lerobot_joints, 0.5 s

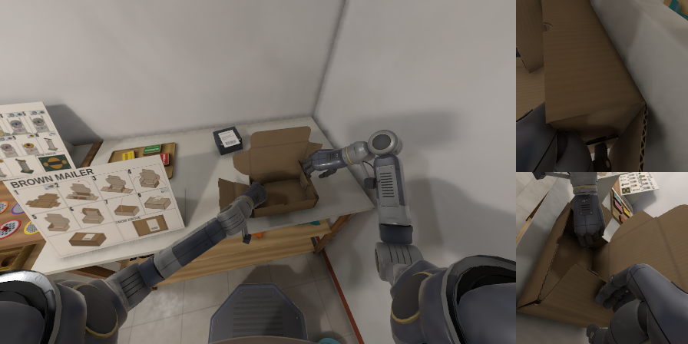R joints 47 41 -38 90 68 -97 -73, 500 -227 123, 26 4 -97, 15 99 8, 28, tips 15 25 124, 21 67 125, 4 70 125, -12 70 122, -28 72 109. L joints 45 27 -98 100 -14 -48 -15, 498 13 19, 72 28 -63, -36 93 0, 0, tips 15 -36 106, 20 -50 105, 6 -48 65, -10 -42 56, -22 -42 51. Torso joints 565. Base. Camera 107 -3 622, 64 -2 -77, -3 -100 0
{"right_j1.pos": 47.2, "right_j2.pos": 40.8, "right_j3.pos": -38.1, "right_j4.pos": 90.1, "right_j5.pos": 67.6, "right_j6.pos": -97.5, "right_j7.pos": -73.2, "right_grip.pos": 30, "right_thumb_x.pos": 15.3, "right_thumb_y.pos": 24.9, "right_thumb_z.pos": 124.0, "right_index_x.pos": 20.5, "right_index_y.pos": 66.9, "right_index_z.pos": 124.9, "right_middle_x.pos": 4.1, "right_middle_y.pos": 69.6, "right_middle_z.pos": 125.5, "right_ring_x.pos": -12.3, "right_ring_y.pos": 70.0, "right_ring_z.pos": 121.5, "right_little_x.pos": -27.5, "right_little_y.pos": 71.7, "right_little_z.pos": 109.4, "left_j1.pos": 44.7, "left_j2.pos": 26.5, "left_j3.pos": -98.4, "left_j4.pos": 99.7, "left_j5.pos": -14.1, "left_j6.pos": -48.0, "left_j7.pos": -15.5, "left_grip.pos": 0, "left_thumb_x.pos": 14.8, "left_thumb_y.pos": -35.8, "left_thumb_z.pos": 105.5, "left_index_x.pos": 19.8, "left_index_y.pos": -50.2, "left_index_z.pos": 105.0, "left_middle_x.pos": 6.0, "left_middle_y.pos": -48.1, "left_middle_z.pos": 64.9, "left_ring_x.pos": -9.7, "left_ring_y.pos": -42.1, "left_ring_z.pos": 56.2, "left_little_x.pos": -21.9, "left_little_y.pos": -41.9, "left_little_z.pos": 51.0, "t1.pos": 564.8, "forward.pos": 0.0, "left.pos": 0.0, "turn_left.pos": 0.0}

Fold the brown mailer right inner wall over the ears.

{"right_j1.pos": 45.1, "right_j2.pos": 41.0, "right_j3.pos": -43.8, "right_j4.pos": 83.6, "right_j5.pos": 68.6, "right_j6.pos": -97.6, "right_j7.pos": -87.2, "right_grip.pos": 32, "right_thumb_x.pos": 15.4, "right_thumb_y.pos": 24.7, "right_thumb_z.pos": 124.0, "right_index_x.pos": 21.5, "right_index_y.pos": 71.5, "right_index_z.pos": 125.8, "right_middle_x.pos": 4.1, "right_middle_y.pos": 69.8, "right_middle_z.pos": 125.5, "right_ring_x.pos": -12.4, "right_ring_y.pos": 69.9, "right_ring_z.pos": 121.6, "right_little_x.pos": -27.5, "right_little_y.pos": 71.6, "right_little_z.pos": 109.4, "left_j1.pos": 43.7, "left_j2.pos": 25.6, "left_j3.pos": -97.6, "left_j4.pos": 97.8, "left_j5.pos": -16.1, "left_j6.pos": -47.8, "left_j7.pos": -14.6, "left_grip.pos": 0, "left_thumb_x.pos": 20.6, "left_thumb_y.pos": -58.3, "left_thumb_z.pos": 91.3, "left_index_x.pos": 23.9, "left_index_y.pos": -32.2, "left_index_z.pos": 92.0, "left_middle_x.pos": 6.1, "left_middle_y.pos": -46.6, "left_middle_z.pos": 64.7, "left_ring_x.pos": -9.8, "left_ring_y.pos": -41.8, "left_ring_z.pos": 56.2, "left_little_x.pos": -21.5, "left_little_y.pos": -41.5, "left_little_z.pos": 51.4, "t1.pos": 563.8, "forward.pos": 0.1, "left.pos": 0.1, "turn_left.pos": 0.0}
